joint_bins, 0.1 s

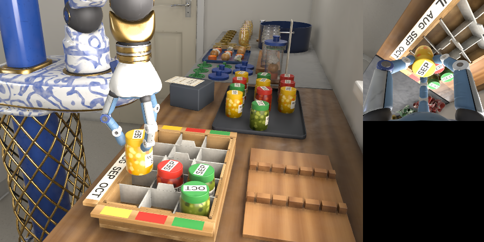R joints 39 45 -23 79 18 60 -81, 387 -441 134, 0 0 -100, 96 26 0, 42, tips 0 -29 146, 26 15 146, -25 15 146. Torso joints 581. Base. Camera 612 -1012 427, -22 89 -39, 97 24 0

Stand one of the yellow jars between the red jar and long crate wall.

129 131 129 130 129 124 127 50 128 128 128 128 128 128 128 128 128 128 128 128 128
